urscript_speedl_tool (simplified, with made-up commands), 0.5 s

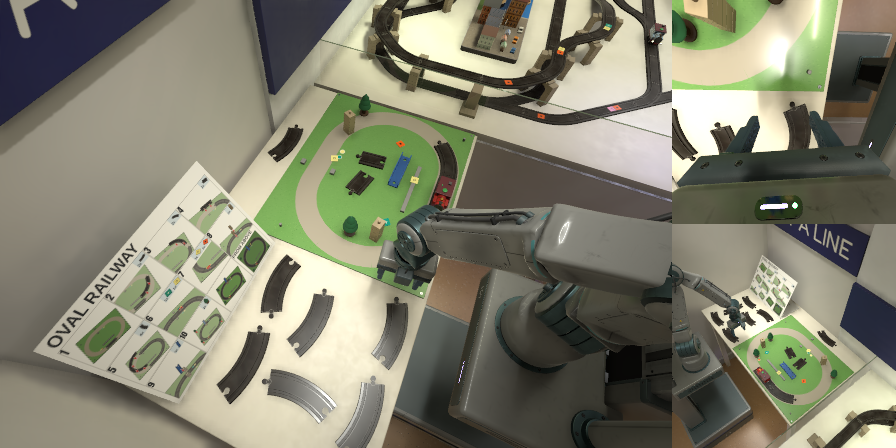R 155 715 279, -1 100 0, 95 1 -31, 70. Base. Camera 1617, 2 86 51, 100 -2 0

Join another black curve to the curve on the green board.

speedl(in_tool([-0.152, 0.054, 0.112, 0.00, 0.00, 0.09]), a=5)
rq_move(92)
set_base([0.000, 0.000, 0.000])
